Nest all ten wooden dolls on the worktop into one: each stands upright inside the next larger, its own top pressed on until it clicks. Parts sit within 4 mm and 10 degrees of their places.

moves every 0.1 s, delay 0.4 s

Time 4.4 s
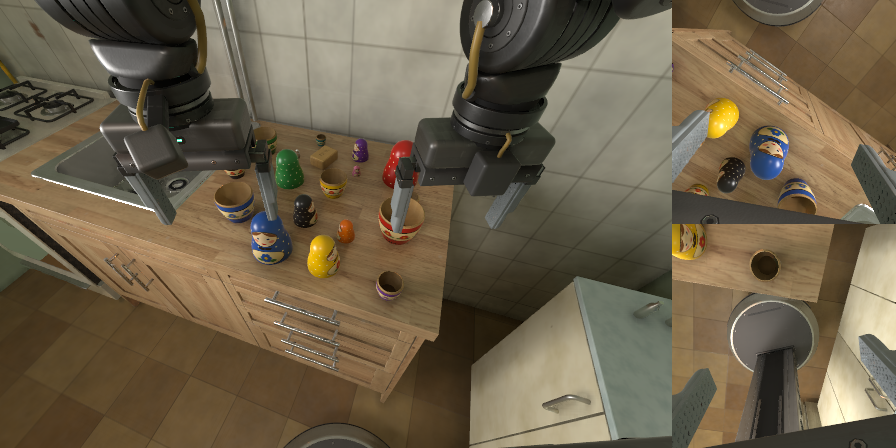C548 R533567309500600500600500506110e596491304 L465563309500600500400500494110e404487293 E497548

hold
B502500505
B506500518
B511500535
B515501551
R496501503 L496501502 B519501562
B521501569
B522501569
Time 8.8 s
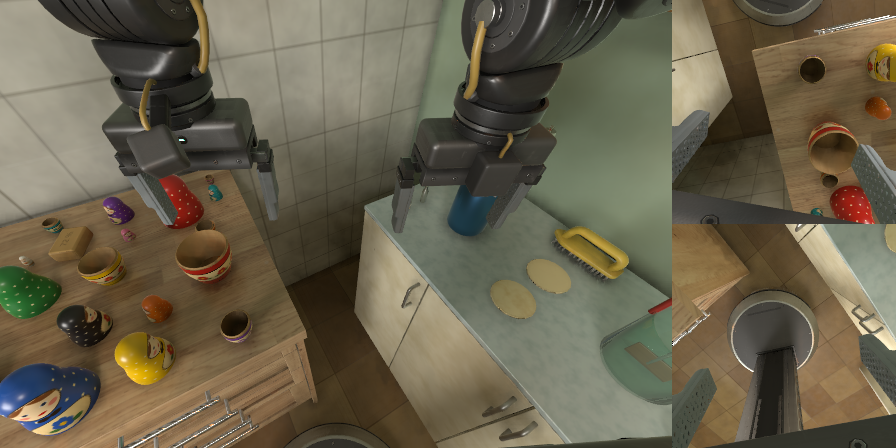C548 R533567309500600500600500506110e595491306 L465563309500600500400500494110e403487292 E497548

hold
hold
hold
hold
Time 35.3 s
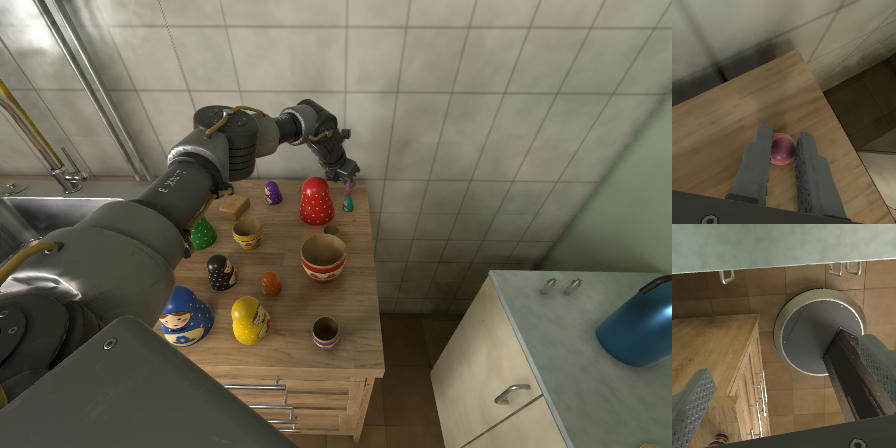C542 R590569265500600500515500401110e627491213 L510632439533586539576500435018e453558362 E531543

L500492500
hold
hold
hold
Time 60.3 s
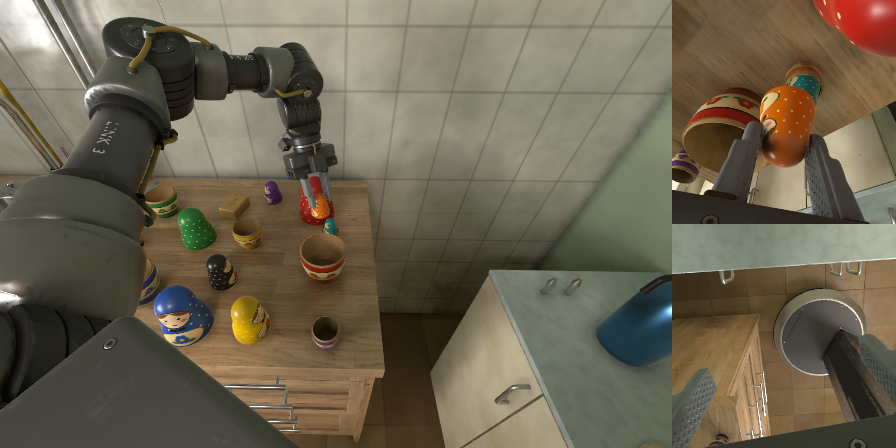C542 R590569265500600500515500401110e627491213 L490609386519594472583500556034e436529358 E531543

L502527499
L499519500500499500500
L499514499
L501507500500500500500
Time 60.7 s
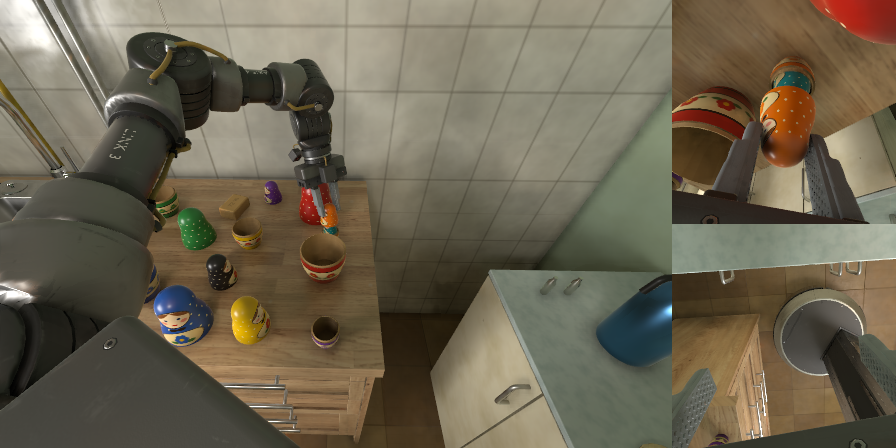C542 R590569265500600500515500401110e627491213 L496618385519594471583500556034e440533360 E531543

L501503500
hold
hold
hold
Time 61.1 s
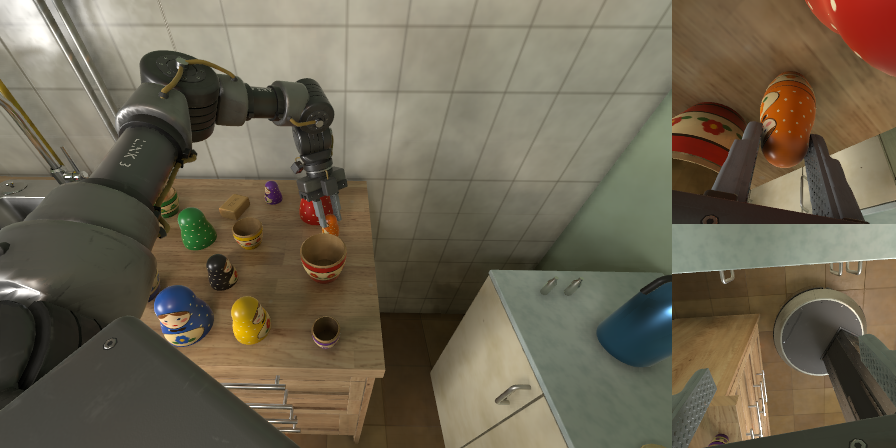C542 R590569265500600500515500401110e627491213 L496625385519594471583500556034e441539361 E531543

L500494500
L500484500
L500468500
L500455497500501500500
L500447489500503500500e496465491
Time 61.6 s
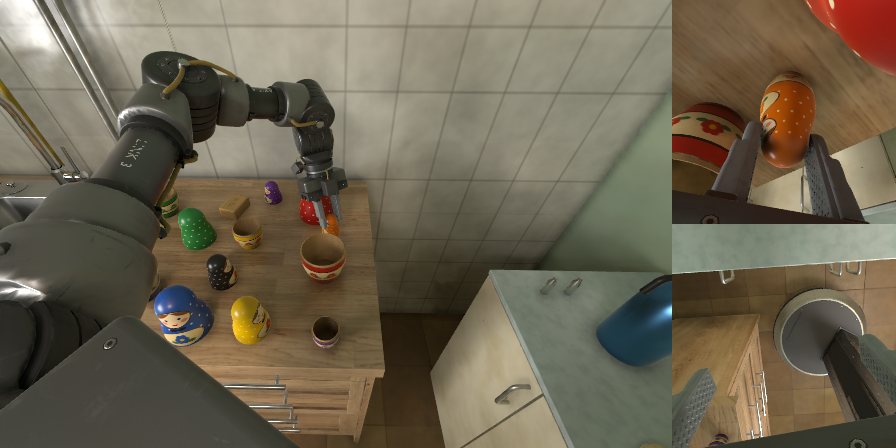C542 R590569265500600500515500401110e627491213 L496625385519594471583500556034e441539361 E531543

L500447478500505500500e493463489
L499456465500509501500e487464487
L499467454499512500500e483472488
L498480445499514500500e481482491
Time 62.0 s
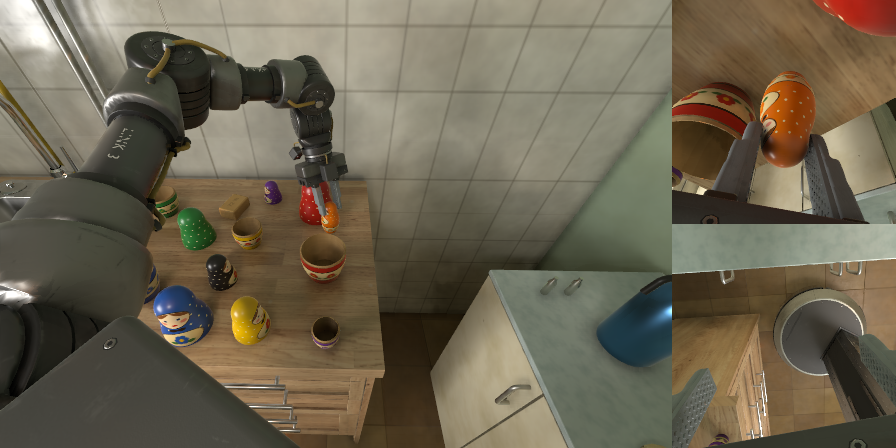C542 R590569265500600500515500401110e627491213 L496615384519594472583500556034e440533359 E531543

L498490441499514500500e482492494
L498499440499515500500e486499497
L498505440499515500500e491500498
L499511441499515500500
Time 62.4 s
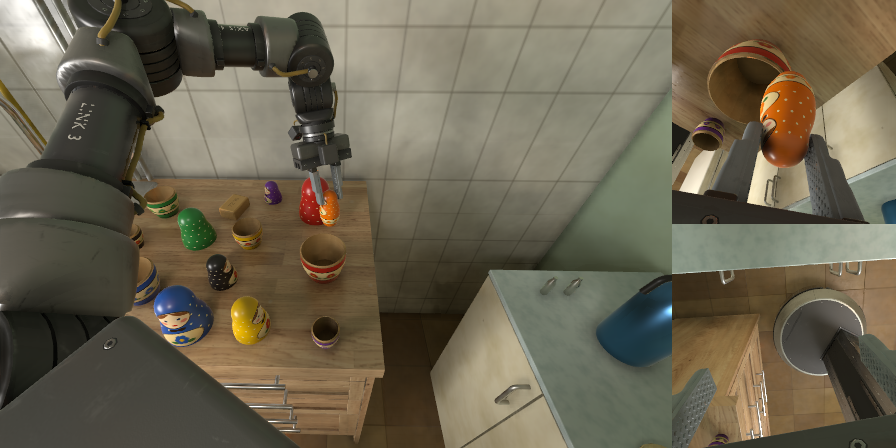C542 R590569265500600500515500401110e627491213 L496596370515594470589500545034e435520355 E531543

L499515441499515500500
L499519442499515500500
L499521444499514500500
L499522452499512500500
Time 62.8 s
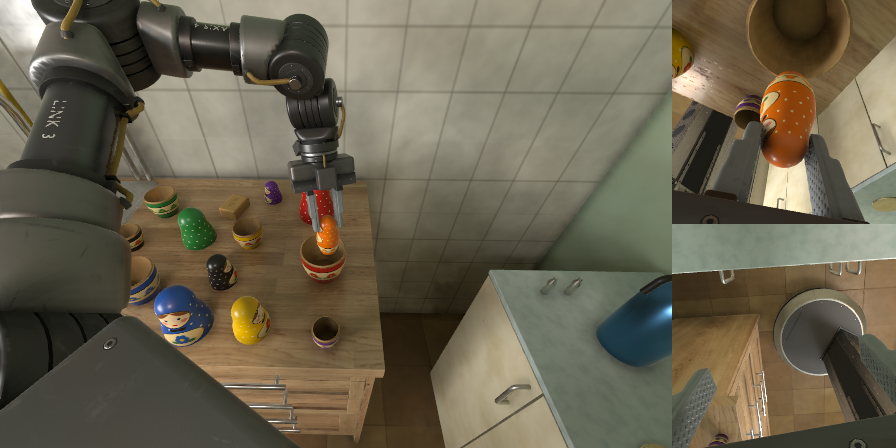C542 R590569265500600500515500401110e627491213 L495596347509594467597500526034e429517353 E531543

L499521460499510500500
L500518473499506499500
L500514484499504499500
L500508493
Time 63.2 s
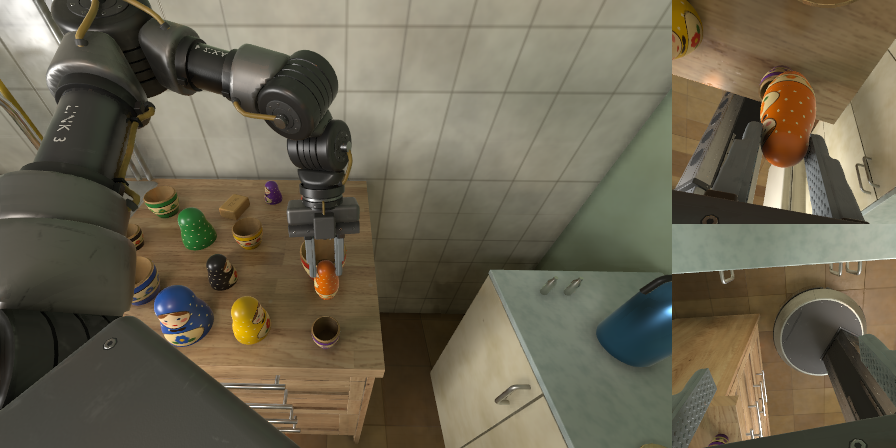C542 R590569265500600500515500401110e627491213 L495602327502594466600501509033e432520355 E531543

hold
hold
hold
L499508500
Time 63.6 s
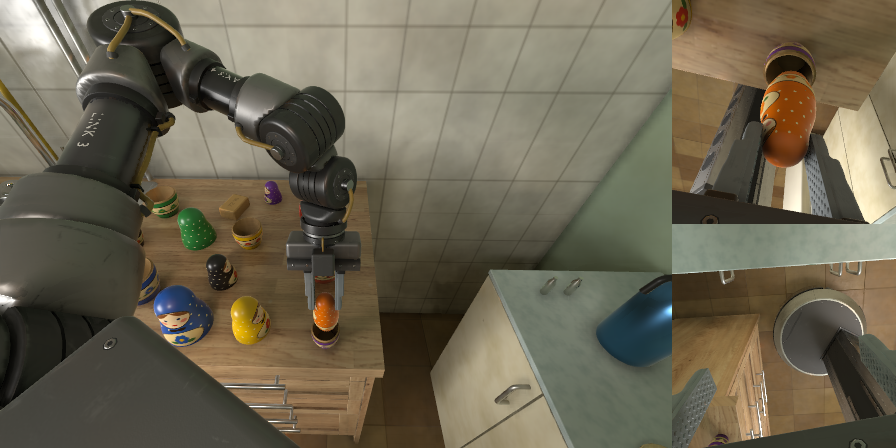C542 R590569265500600500515500401110e627491213 L494610315499594465600500499033e437524357 E531543

L498517500
L498526500
L500528501
L500525500
L500518500501500500516
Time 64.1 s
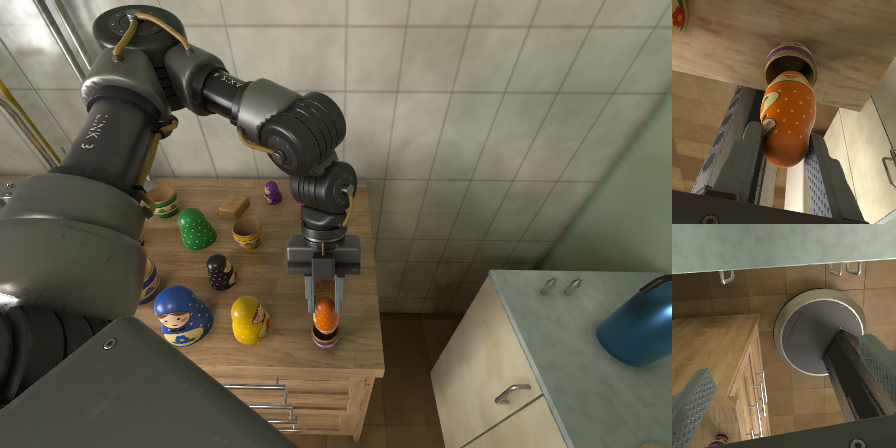C542 R590569265500600500515500401110e627491213 L494612315499594465600500498033e438525358 E531543

L499510499
hold
hold
hold
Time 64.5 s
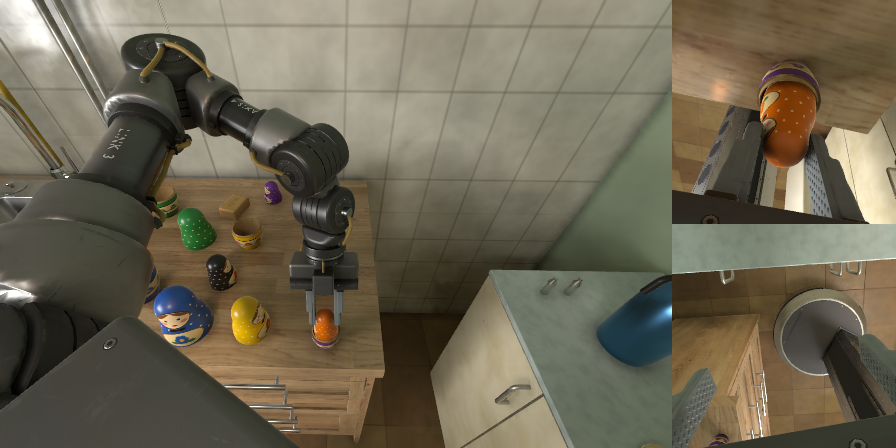C542 R590569265500600500515500401110e627491213 L494622315499594465600500498033e440533359 E531543

hold
L501492500500500500514
L500483502
L496476512501500500500
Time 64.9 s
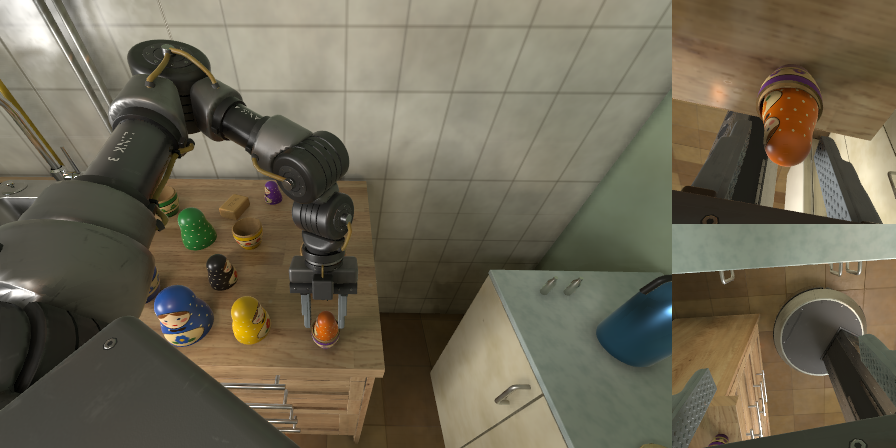C542 R590569265500600500515500401110e627491213 L494624315499594466600500498049e441535360 E531543

L490475524503500500500
L484481539505500500500
L480489550507500500500e473488492
L478496556507500500500e475492493
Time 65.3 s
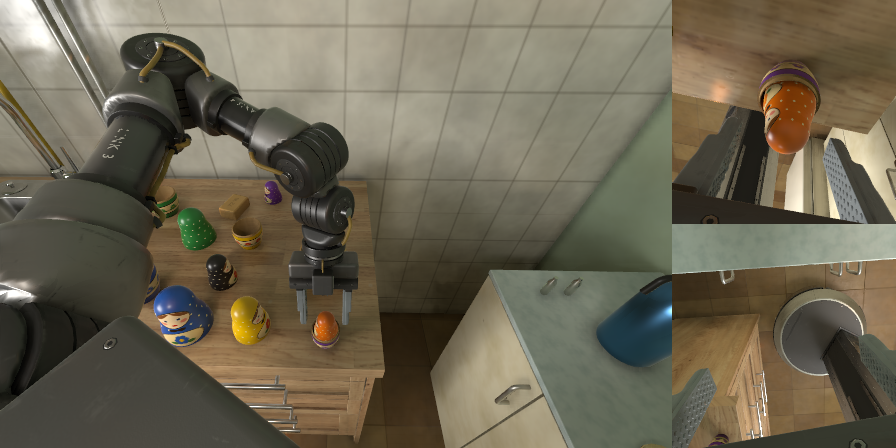C542 R590569265500600500515500401110e627491213 L494621315499594466600500498063e440533360 E531543

L478499557508500500500
L478500557508500500500
L478501557508500501500
L478502558508500501500
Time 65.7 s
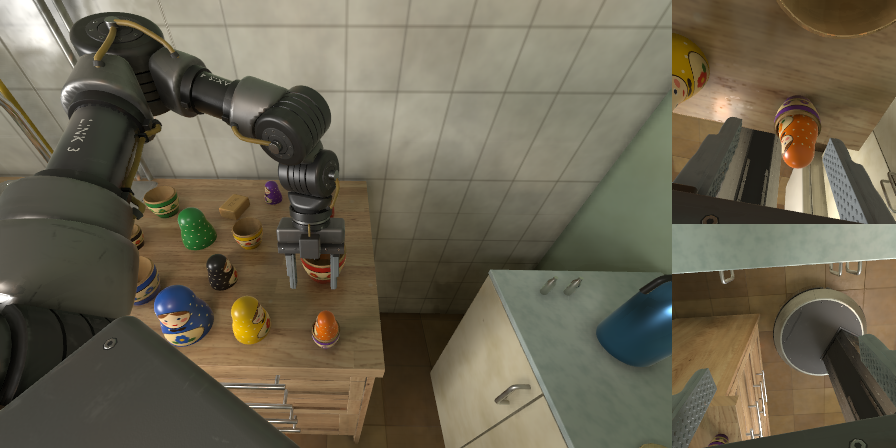C542 R590569265500600500515500401110e627491213 L488613331500596473600500498063e430527357 E531543

L478503558508500501500
L477504558509500500500e492500497
L478503557509500500500
L477503558509500500500
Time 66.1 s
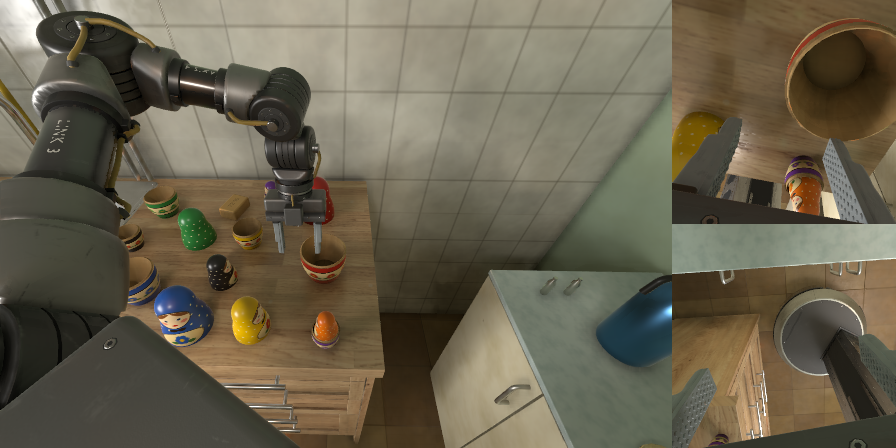C542 R590569265500600500515500401110e627491213 L479613353500598482600500499063e422527355 E531543

L478504558508500500500
L478505558508500500500
L478506558509500501500
L478506557509500501500
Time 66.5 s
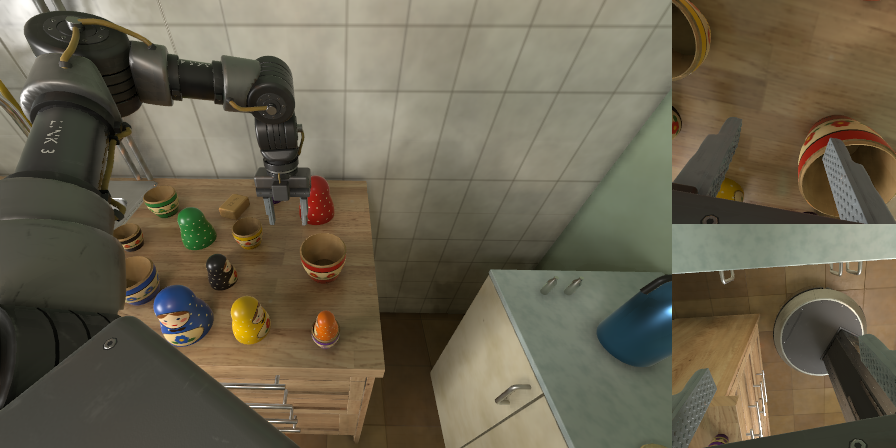C542 R590569265500600500515500401110e627490213 L470614376500600492600500499063e419527354 E531543

L478506557509501500500
L479505557509501500500
L479506556508500500500
L481507550507500501500
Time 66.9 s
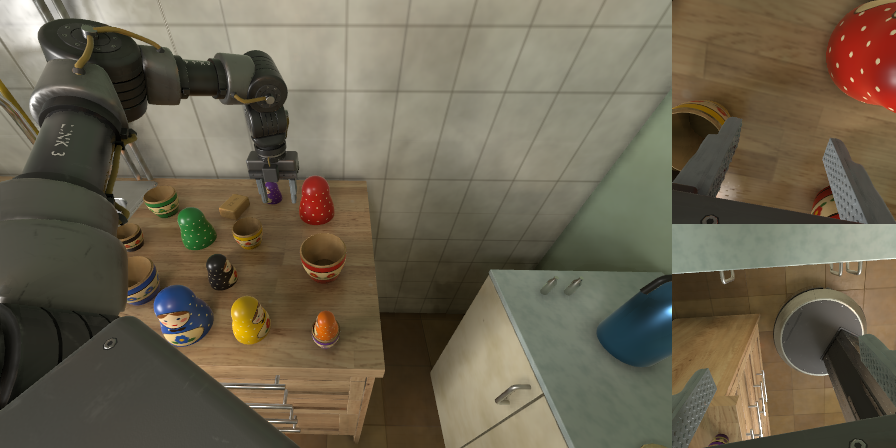C542 R590569265500600500515500401110e627490213 L462615398500600502600500499063e420529355 E531543

L484507543507500501500e519519508
L489506531e515518506
L492505519504500500500e508514504
L496503510e505507502
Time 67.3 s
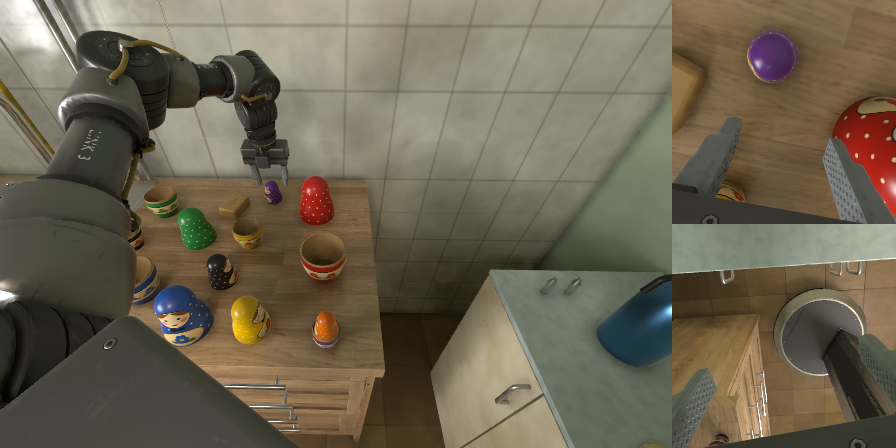C542 R590569265500600500515500401110e627490213 L454617417500599510600500498063e426533357 E531543

hold
hold
L501500500
hold
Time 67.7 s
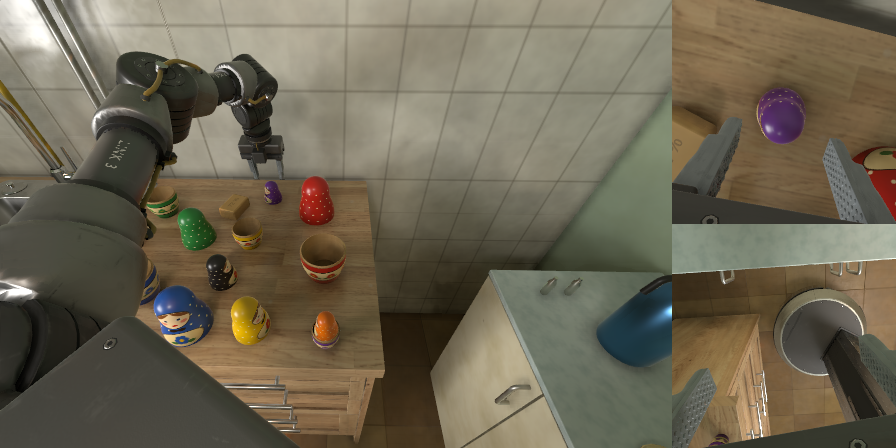C542 R590569265500600500515500401110e627490213 L449620430500599517600500498063e432539360 E531543

hold
hold
L500501500
hold
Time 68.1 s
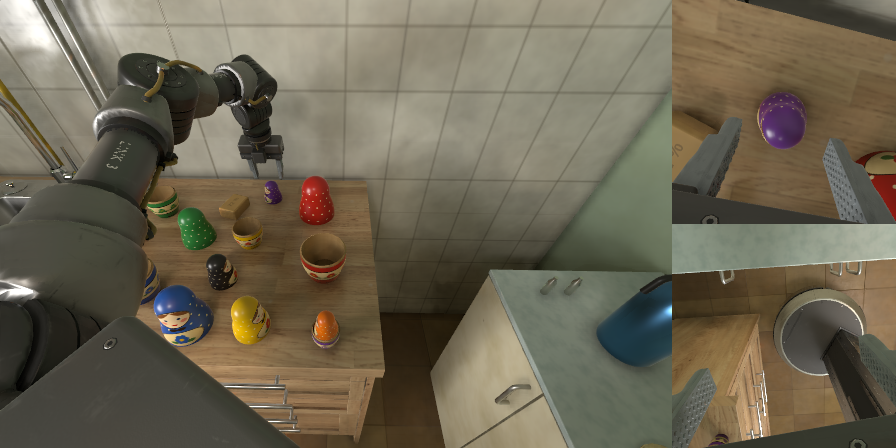C542 R590569265500600500515500401110e627491213 L449620431500598518600500498063e432540360 E531543

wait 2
L501506500
L501513500
L501522500e499516502
L500525500e500518502
L499523499e500515501
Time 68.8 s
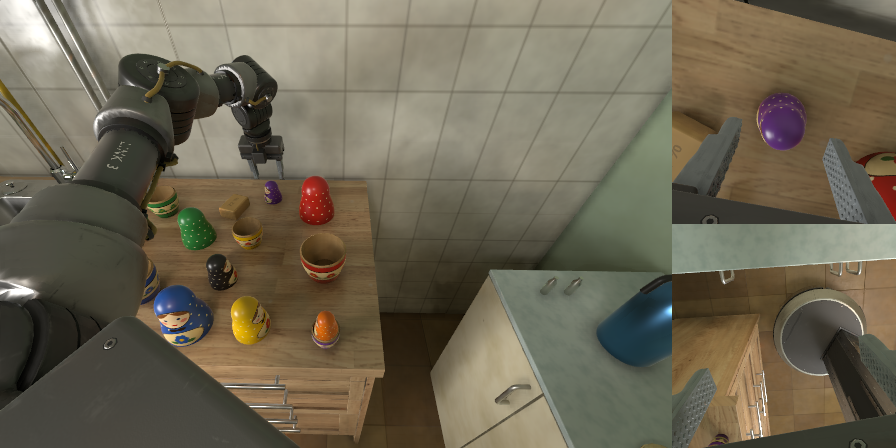C542 R590569265500600500515500401110e627490213 L449620431500598518600500498063e432540360 E531543

L499515500500500500460e500510501
L500508500500500500460
L500502500500500500460
L501502499500500500460
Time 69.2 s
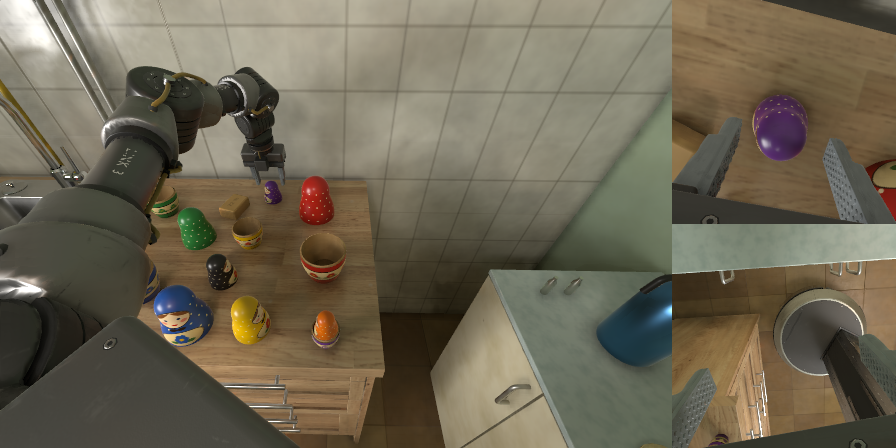C542 R590569265500600500515500401110e627490213 L449627431500598518600500498063e433545361 E531543

L500500500500500500460
L500500500500500500490
L500500500500500500490
L500500500500500499490
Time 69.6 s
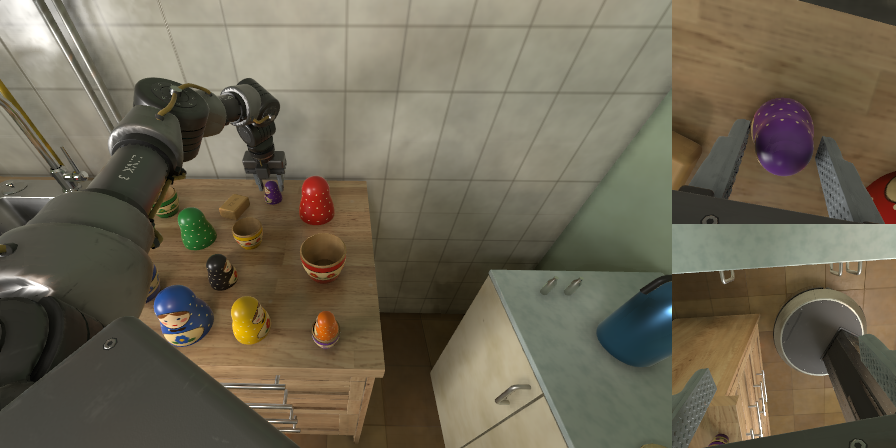C542 R590569265500600500515500401110e627490213 L449632431500598517600501498044e433548361 E531543

hold
hold
hold
hold
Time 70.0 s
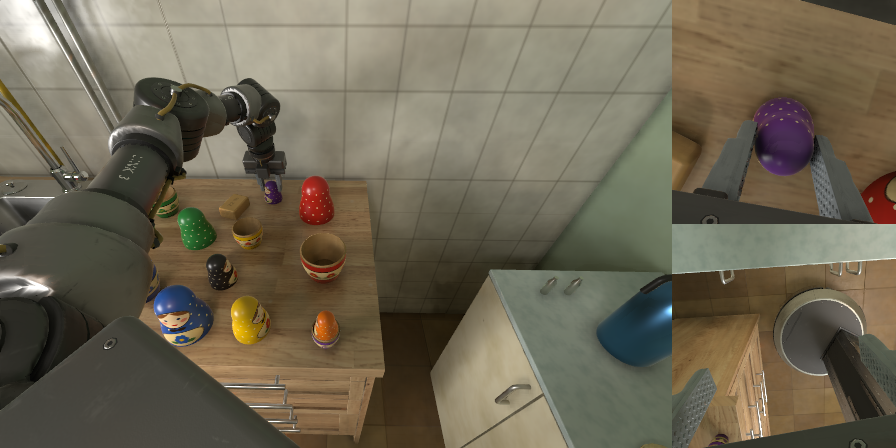C542 R590569265500600500515500401110e627490213 L449632431500598517600501498041e433548361 E531543

L500492500
L501482499
L502468497
L505458492
L512452484500502500500
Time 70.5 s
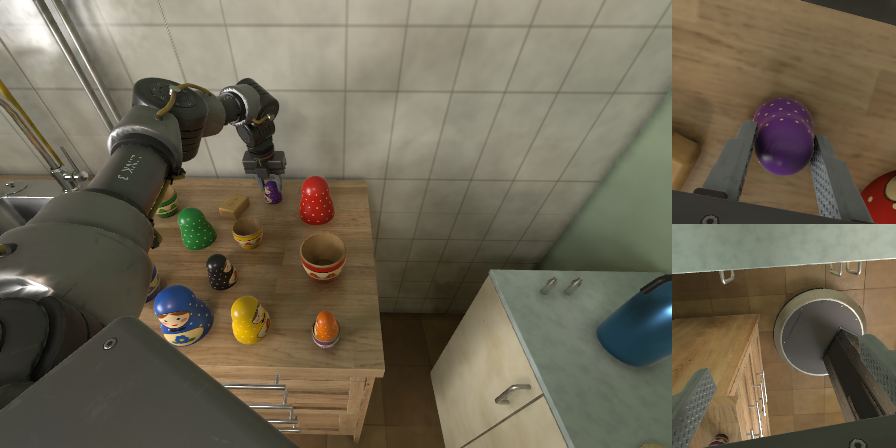C542 R590569265500600500515500401110e627490213 L449632431500598517600500498041e433548361 E531543

L519453475500503501500
L525459466500504501500
L528467461499504500500e485471489
L531473458499505500500e488472489
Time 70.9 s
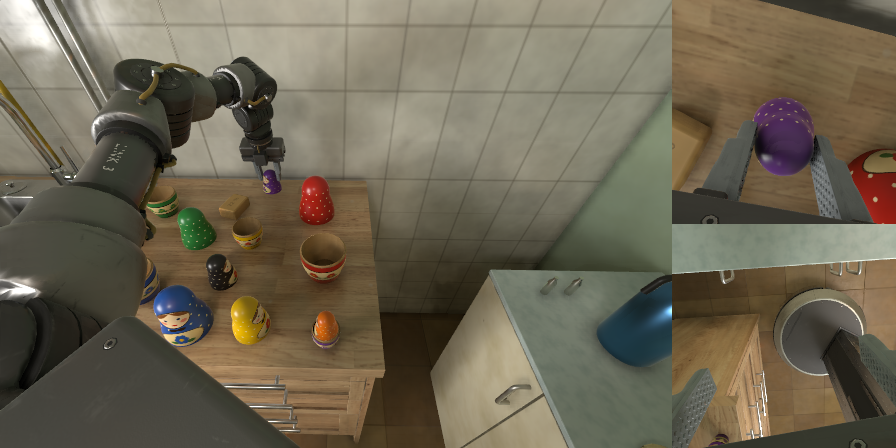C542 R590569265500600500515500401110e627490213 L450619429501598518600500498041e431541360 E531543

L533478456499505500500e495472490
L534482454499505500500e498476491
L535485453499505500500e502476491
L535488452499506500500e506479493
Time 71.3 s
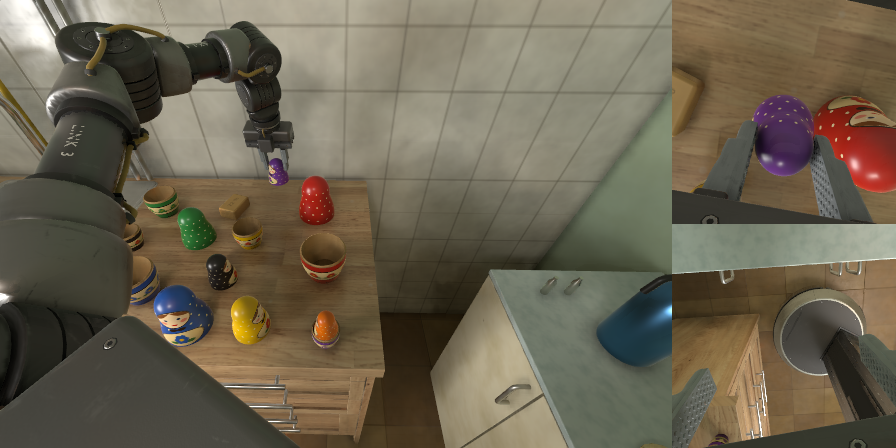C542 R590569265500600500515500401110e627491213 L460604416501598518600500493041e424530356 E531543

L535490452499506500500e509483495
L536492452499506500500e513486497
L536494452499505500500e518481495
L537496451499505499500e522480494
